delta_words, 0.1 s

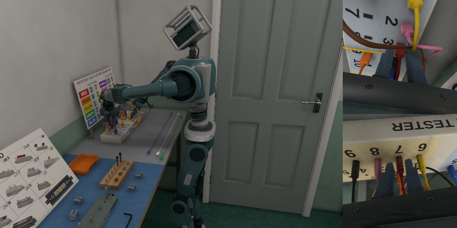R -284 637 1665, -54 84 0, 0 0 -100, 19. L -391 633 1481, 3 98 18, -98 -1 20, 23. Base. Camera 711, 0 36 93, 100 0 0

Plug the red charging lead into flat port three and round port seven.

R up 34 tipaway 0 L right 1 up 29 tipaway 0 B500500500
